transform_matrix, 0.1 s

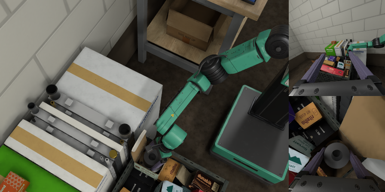R 530 -428 583, 32 -26 -91, -69 -72 -4, 74. L 415 98 1013, 40 -91 -11, -92 -39 -11, 80. Camera 819 -305 1878, -37 -20 -91, -49 87 1
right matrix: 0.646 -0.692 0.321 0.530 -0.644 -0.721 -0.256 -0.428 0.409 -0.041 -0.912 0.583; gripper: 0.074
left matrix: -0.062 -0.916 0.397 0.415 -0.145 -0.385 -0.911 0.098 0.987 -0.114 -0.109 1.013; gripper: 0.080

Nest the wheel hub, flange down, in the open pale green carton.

right matrix: 0.645 -0.692 0.324 0.530 -0.644 -0.721 -0.257 -0.427 0.411 -0.043 -0.910 0.577; gripper: 0.063
left matrix: -0.065 -0.916 0.397 0.415 -0.142 -0.385 -0.912 0.098 0.988 -0.115 -0.106 1.013
